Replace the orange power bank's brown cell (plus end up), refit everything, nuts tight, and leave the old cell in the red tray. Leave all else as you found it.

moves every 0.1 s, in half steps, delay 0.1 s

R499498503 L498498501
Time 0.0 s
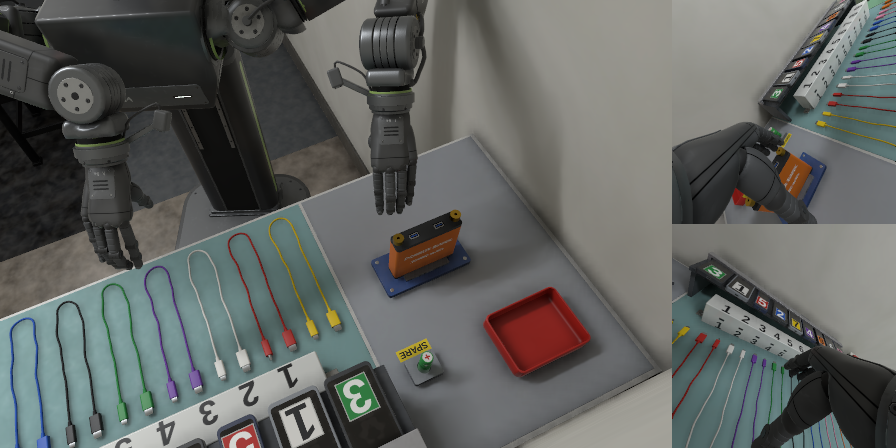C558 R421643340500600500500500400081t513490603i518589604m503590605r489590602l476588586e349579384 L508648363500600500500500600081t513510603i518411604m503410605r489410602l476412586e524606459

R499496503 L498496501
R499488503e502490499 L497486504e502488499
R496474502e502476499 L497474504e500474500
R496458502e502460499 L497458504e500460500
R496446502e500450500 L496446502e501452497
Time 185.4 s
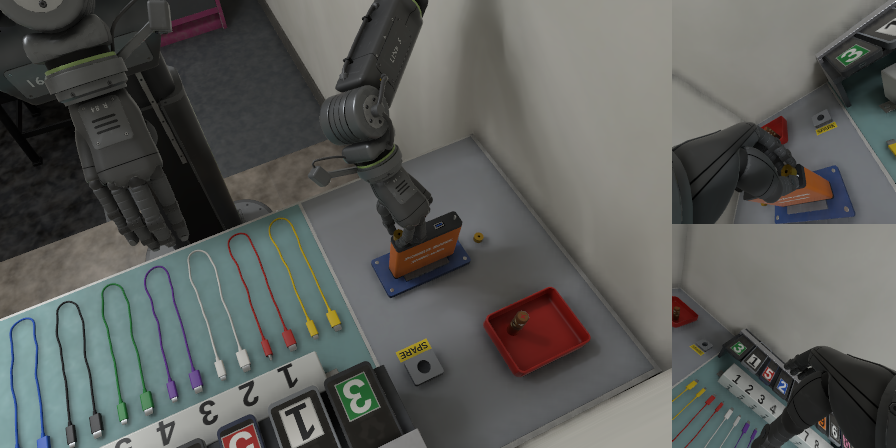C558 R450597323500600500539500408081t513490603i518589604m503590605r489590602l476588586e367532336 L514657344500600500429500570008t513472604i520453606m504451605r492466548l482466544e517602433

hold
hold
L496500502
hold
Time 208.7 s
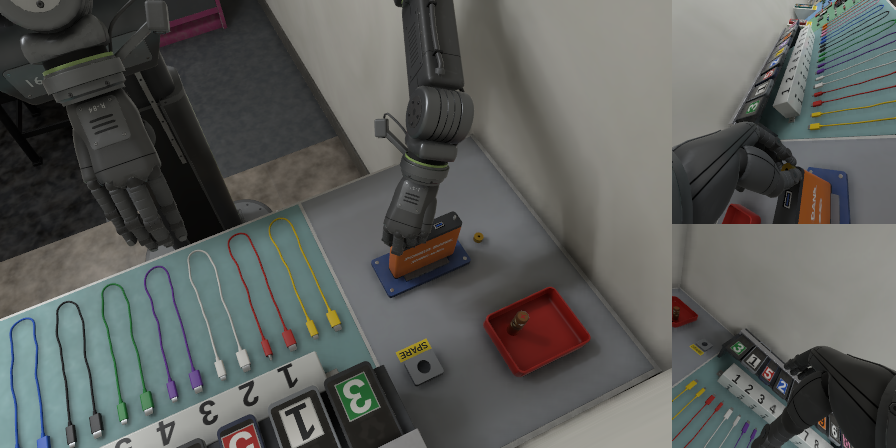C558 R449597323500600500539500408081t513490603i518589604m503590605r489590602l476588586e367532336 L514659344502600502549497587004t520469604i520451606m504452605r492466549l482467545e518599435

Lt489487494m501506497
L496494502498508501500
Lt487486494m501504498r500499499l500499499
L498496501
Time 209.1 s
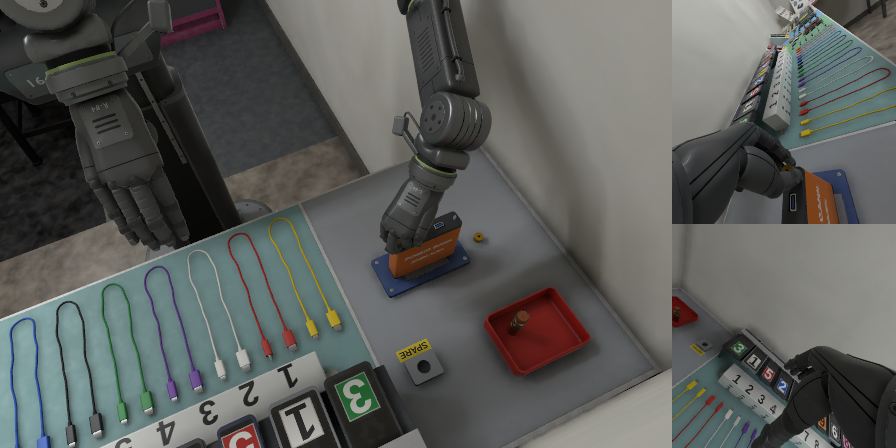C558 R450597323500600500539500408081t513490603i518589604m503590605r489590602l476588586e367532336 L514659344500600500562500579005t519470604i519452606m504452605r492465548l482466543e518600432

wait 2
Lt494492498i499506498m500503499
Lt501500500i500501500m500501500
L498494501t500501500i500499500m500499500
Lt499501500i500499500m500498500
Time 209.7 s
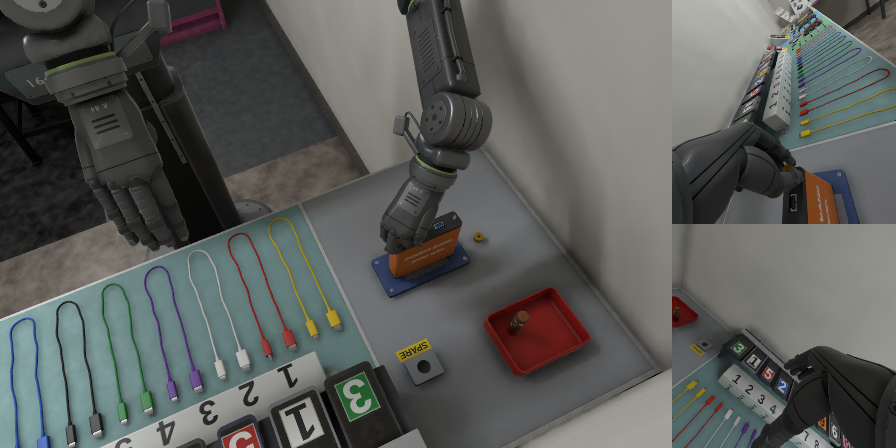C558 R450597323500600500539500408081t513490603i518589604m503590605r489590602l476588586e367532336 L514659344500600500562500578007t520471604i520451607m504451605r492465547l482465543e518600432

Lt498502500i499498500m500497500
Lt498503500m500497500
Lt496509500i500489499m500491500r500500502l500501503
Lt495509500i500491499m501492500r500501503
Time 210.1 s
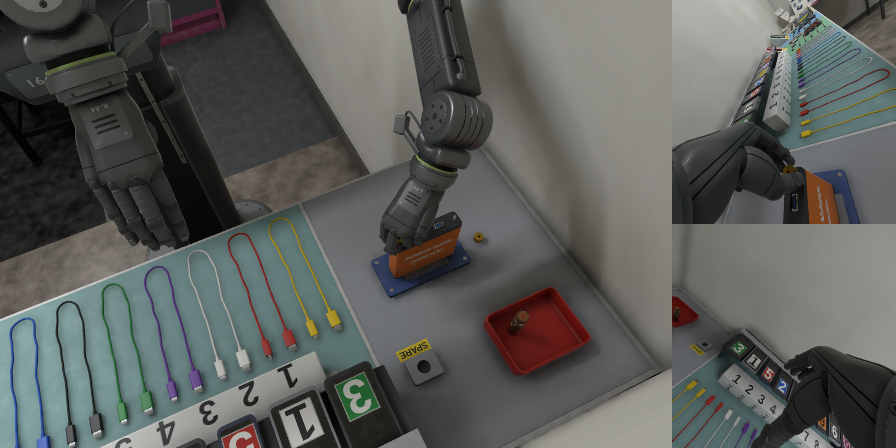C558 R450597323500600500539500408081t513490603i518589604m503590605r489590602l476588586e367532336 L514659344500600500562500578013t519474604i519448607m504448605r492465547l482465543e518599432

Lt495506500i501493499m501494500r500502504l500502505
Li500499499r500501505
L498488501t498500500l500500503
L498466501r500500503l501500501
